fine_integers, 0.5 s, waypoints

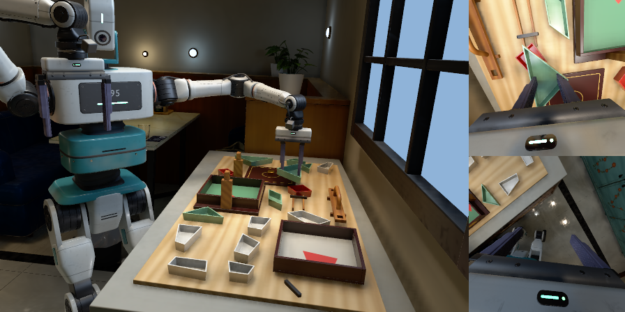R 401 -183 323, 0 0 -100, 0 -100 0, 128. L 425 569 85, 0 1 -100, -75 -66 -1, 52. Base. Camera 1326 -443 519, -75 61 -27, 62 78 4
40086,-18273,32275,-31413,16,12,12800,42471,56912,8542,-28540,12887,6,5186,0,0,0

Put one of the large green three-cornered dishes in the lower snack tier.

40010,-18350,32206,-31415,11,13,12800,41867,43324,9542,-28639,12861,21,6137,0,3,3
